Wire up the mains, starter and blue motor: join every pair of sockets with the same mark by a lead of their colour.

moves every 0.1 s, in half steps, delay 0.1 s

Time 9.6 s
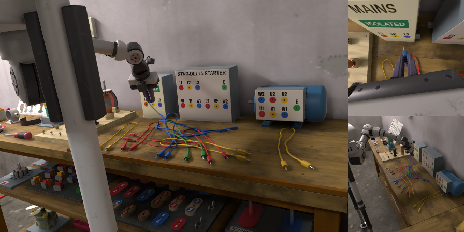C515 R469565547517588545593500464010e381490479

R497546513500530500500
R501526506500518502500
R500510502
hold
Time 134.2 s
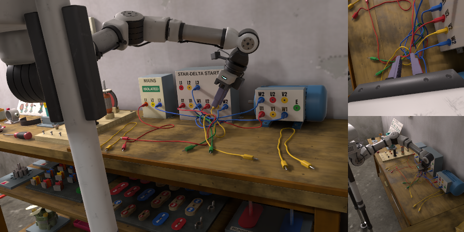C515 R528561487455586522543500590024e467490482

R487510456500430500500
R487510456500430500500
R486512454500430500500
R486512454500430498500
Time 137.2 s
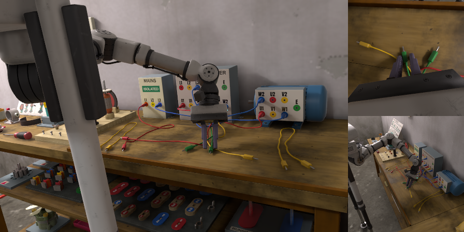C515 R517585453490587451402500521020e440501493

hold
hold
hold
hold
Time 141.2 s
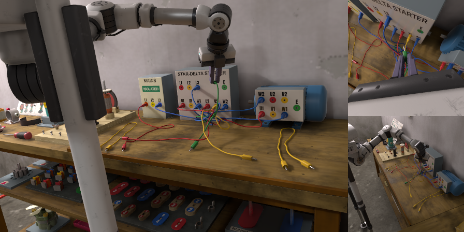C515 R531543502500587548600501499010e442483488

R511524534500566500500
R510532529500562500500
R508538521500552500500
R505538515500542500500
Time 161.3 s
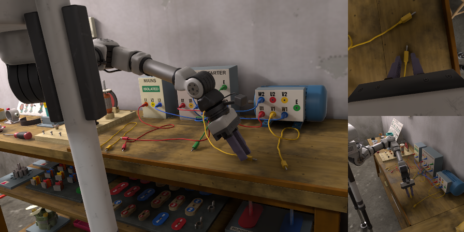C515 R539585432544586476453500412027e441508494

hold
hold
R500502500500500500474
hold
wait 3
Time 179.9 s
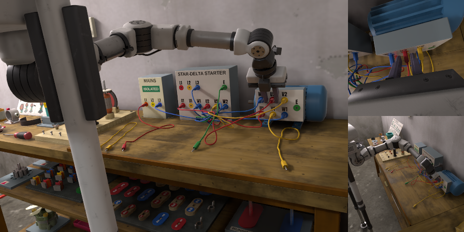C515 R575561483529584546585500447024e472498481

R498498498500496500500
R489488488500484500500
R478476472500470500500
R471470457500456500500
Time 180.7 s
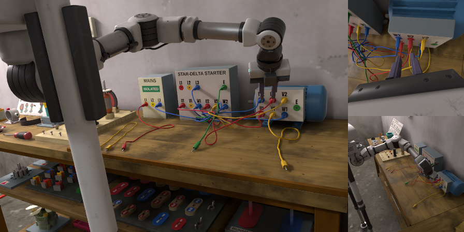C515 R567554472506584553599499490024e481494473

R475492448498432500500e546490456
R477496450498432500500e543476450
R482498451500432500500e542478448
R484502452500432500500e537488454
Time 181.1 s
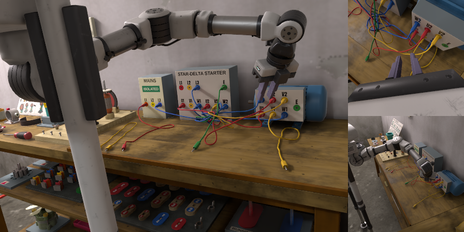C515 R562553463483585550595500532024e489492466

R484506452500434498500e533496461
R486508454500434498500e527496464
R488508453500432498500e524500469
R490512453498432498500e520512480
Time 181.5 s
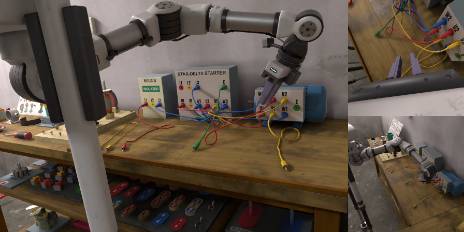C515 R559554453462585537570500572024e495490458

R491516455498432500500e516520487
R491518457500434500500e509520494
R493516456500434498500e504504497
R493518456500432498500e499502504
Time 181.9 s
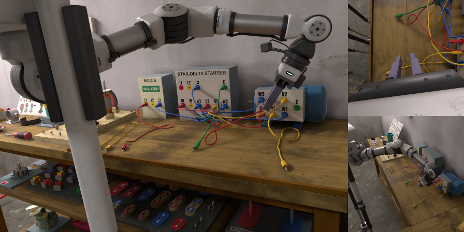C515 R557556444450585515529500596024e499493454

R494518458500432500500e492504512
R495522458500432500500
R495522458500432498500
R498520460500432498500
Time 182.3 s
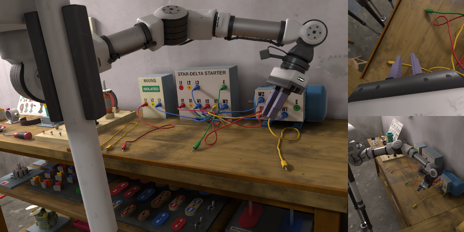C515 R556560435449586490481500598024e498494456

R498520462500432498500
R501524463500434500500
R503526465500434500500
R505526464500432500500
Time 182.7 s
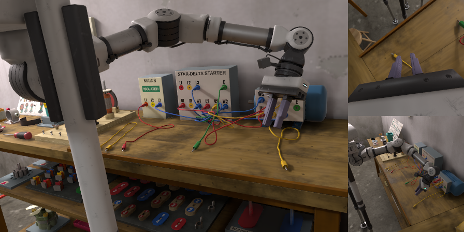C515 R555565426462586466434500575024e491494465

R506528468500432498500
R508530472502436498500
R512532477502440500500
R515530483500448500500
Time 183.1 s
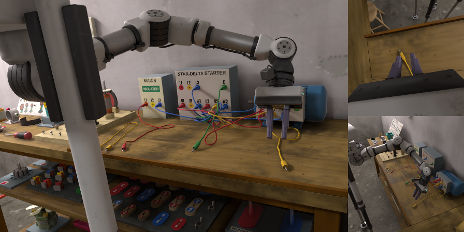C515 R556571420479586454409500542024e485493470

R514528491500456500500
R509516494500474498500
R504506497
hold
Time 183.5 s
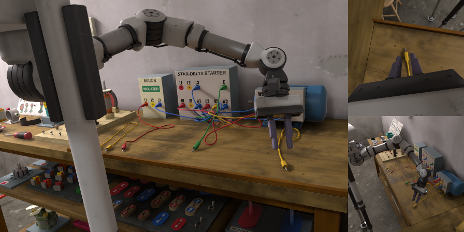C515 R559576417494587450401500512024e482492473

hold
R500512500500506500500
R500526502500510500500
R500534502500508502500
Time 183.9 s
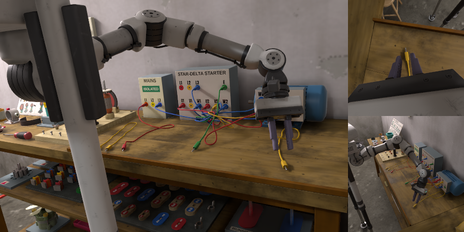C515 R559577417493587450401500514024e482493473

R500534502500506502500
R500530500
R500524500
R500516500
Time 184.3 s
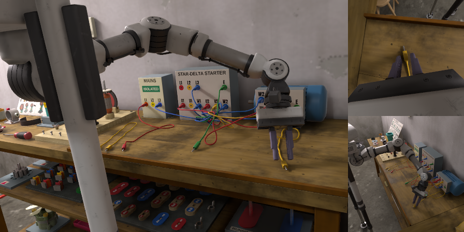C515 R559584417491586451402500518024e485498472

R500512500
hold
hold
R500500500
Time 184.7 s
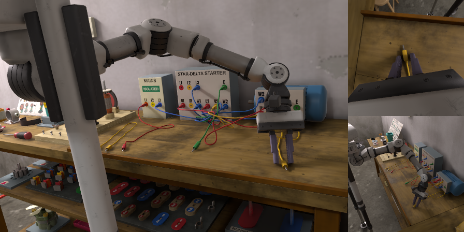C515 R559586417491586451402500518024e485499472

R500500500500500500476
hold
hold
hold
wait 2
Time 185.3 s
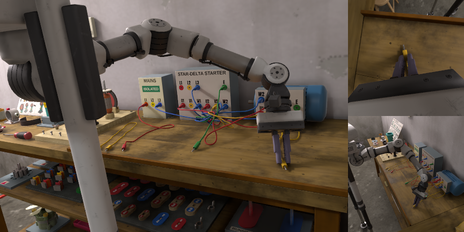C515 R559586417491586451402500518010e485499472

R500492500500502500500
R500476500500508500500
R500464500500516500500
R500460498500524500500
R500462500500528500500
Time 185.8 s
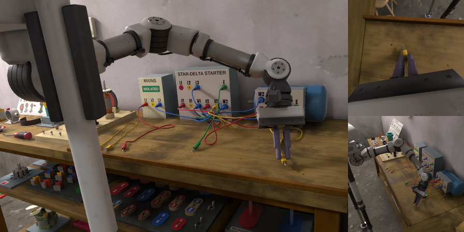C515 R559581417487586451403500525010e486497471

R500466500500530500500
R500474500500524500500
hold
R500496500
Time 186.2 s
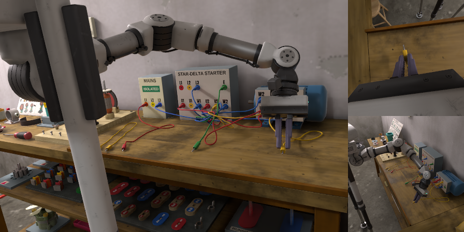C515 R559575417479586454409500542010e488497468

hold
hold
R485484515500516500500
R470468531500534500500
R455458548500548500500
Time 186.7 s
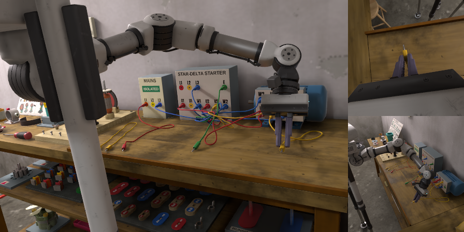C515 R558574418477586456411500546010e488496468

R444458556500554500500
R434460567500560500500
R431460571500564500500
R427466574500566502500
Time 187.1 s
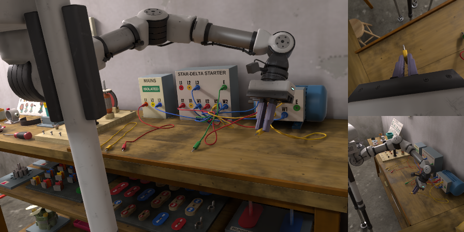C515 R545564431461587469438501579010e482490472

R428468576500568502500
R426472576500568502500
R426474578502566500500
R429478580502566500500
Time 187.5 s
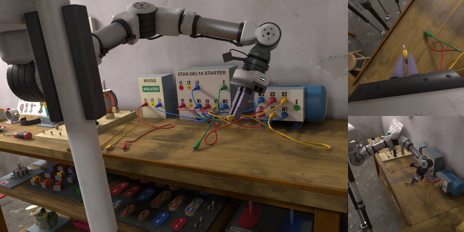C515 R530558447451587490481500598010e473484476

R431478582500566500500
R431480582500566502500
R433482583500566502500e424464518
R434486585500566502500e416470519
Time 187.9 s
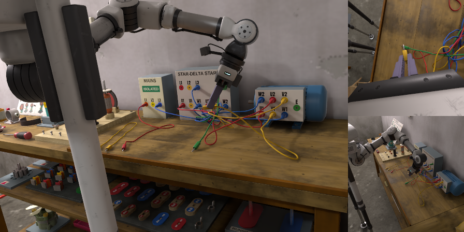C515 R518554462452587511522500598010e462479480

R437488589500566500500e404496530
R439490590500566500500e394508532
R439494592500566500500e388504523
R442494594500566502500e382516520
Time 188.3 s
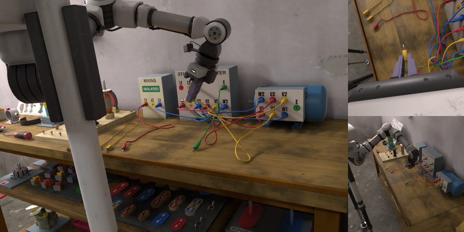C515 R503552482464587534568500573010e437477486

R446494595500566502500e377522515
R453496598500568500500e373534510
R464496601500568500500e380544504
R488502602500566500500e406544501
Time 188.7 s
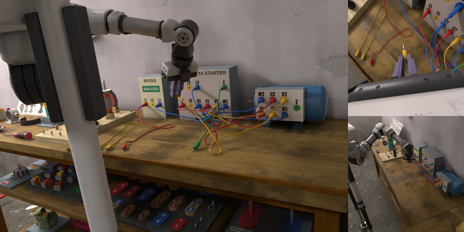C515 R493550501484587546594500533010e412484489

R512512600500566502500e438534498
R530534586502566502500e464540503
R537560570500566500500
R534578554500564500500
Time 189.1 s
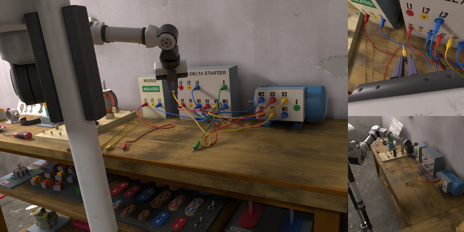C515 R496555520506587549599501488010e403493489

R526580539500558500500
R520570527500546500500
R514554518500534500500
R508532509500520500500
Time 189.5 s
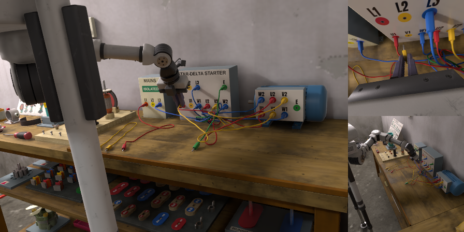C515 R501569528523587544588500453010e399502490

R502512502
hold
hold
hold
R511498504
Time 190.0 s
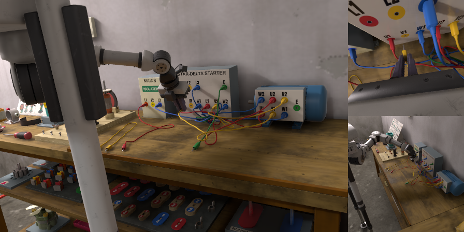C515 R502572529526587542585500448010e399503490

R522494508502500498500
R523494512
R517496513
R511498512
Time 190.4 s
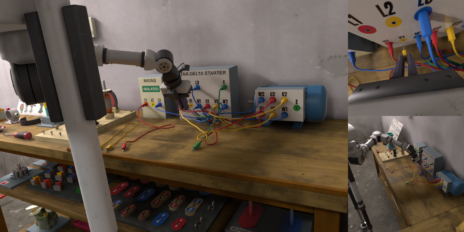C515 R505571530526587543585500448010e401503491

R508500511
R506500511
R507500513
R509500513502502500500
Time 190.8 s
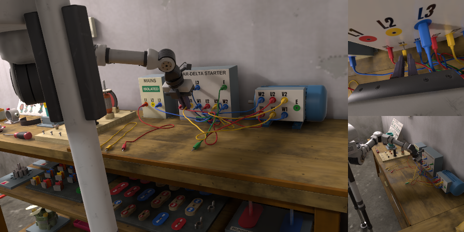C515 R506571532526587543585500448010e403503491

R509500516
R512502520
R513502524504500497500
R515504525
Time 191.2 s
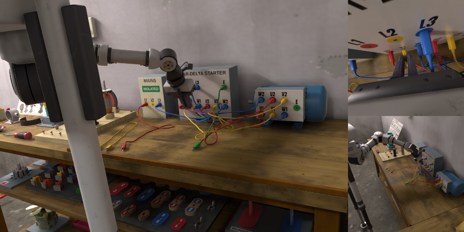C515 R508571535526587542585500447010e406504492

R513504524
R515504525505500497500
hold
R509502516
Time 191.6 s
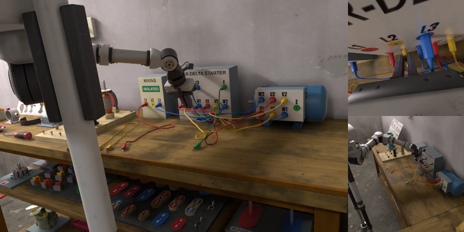C515 R508571535526587542585501447010e406504492

R504502509504500497500
R504502507
hold
hold
R506502509502500498514
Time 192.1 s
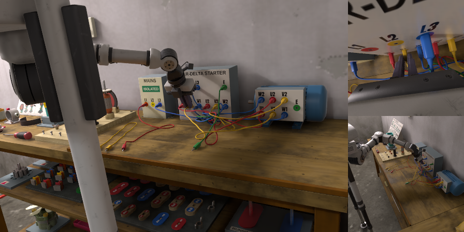C515 R508571535526587542585500447010e406503492

hold
hold
hold
hold
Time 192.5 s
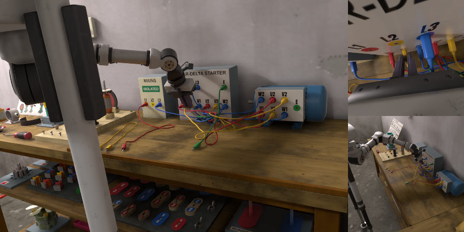C515 R509571536527586543585500447022e406504492

hold
R496486493502496500500
R490464482502488500500
R483438469500480500500
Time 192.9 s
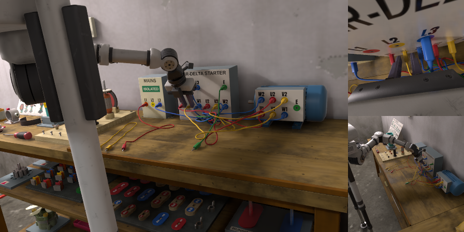C515 R508569535526586544586500449024e406503492

R479418455500470500500
R476408444500458500500e502440487
R476406433500446500500
R481418426498438500500
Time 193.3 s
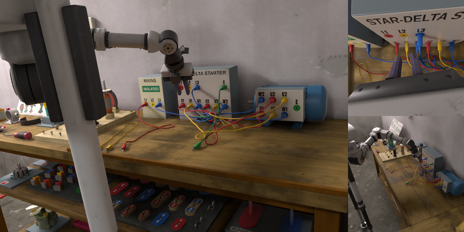C515 R504553526515586549596500470024e405493490

R486432423498434500500
R493452424498430500500
R498470429500430500500
R502488432500428500500
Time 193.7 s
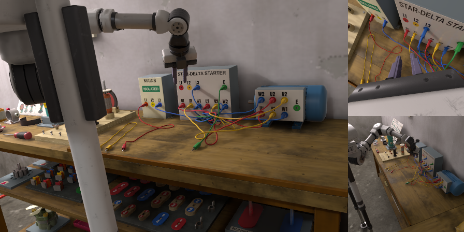C515 R501540509489586549597500523024e418480488

R505502436498428500500
R509514437498430500500
R512524438500430500500
R516530440500430500500
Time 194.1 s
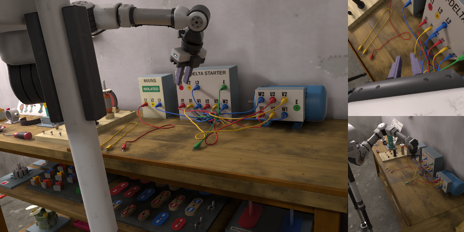C515 R502541498469586540579500562024e430479488

R517536441500430500500
R517540441498430500500
R517544441500430500500e550510494
R515546442500430500500e541504492
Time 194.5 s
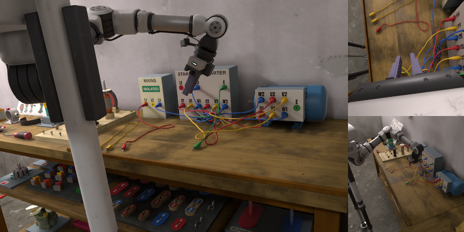C515 R506550484452586517534500594024e445484488

R515548442500430498500
R515554442500430498500
R515560442500430500500
R513562442500432500500
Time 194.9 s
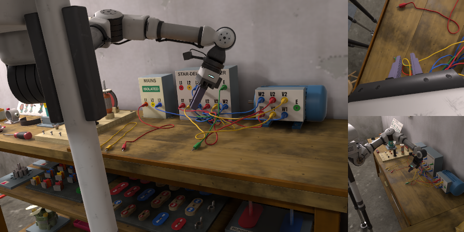C515 R509561472450586492485500599024e451489488

R509566445500436498500
R507564454500446498500
R505558462500458500500
R503540475500474500500
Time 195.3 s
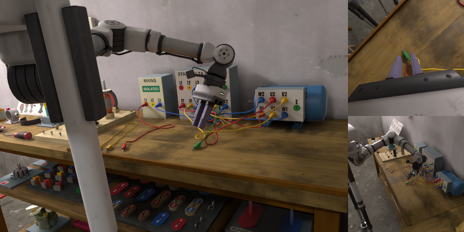C515 R510573462457586474448500586024e450497490

R502520489
R500504498
hold
hold
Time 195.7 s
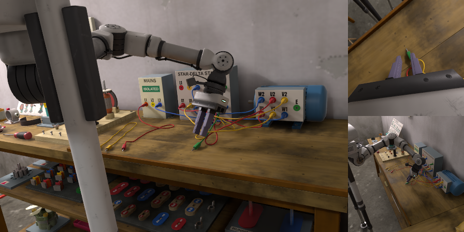C515 R510576461458586472444500583024e449498491

R499504504505488493496
R497508507510476488500
R493510507511470485500
R495512505512472487500
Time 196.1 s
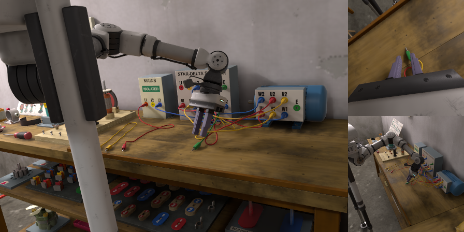C515 R510577461466590472436500577020e446497491

R497518507510476490500
R497522505509482492500
R498526502505490495500
R500524500
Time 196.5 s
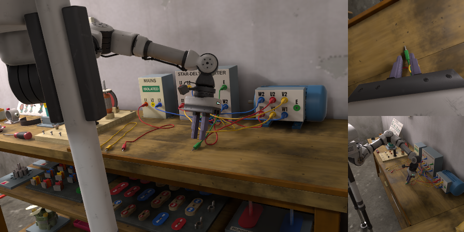C515 R509581462477594473424500565020e438496492

R500520500
R500514502
hold
R500502500
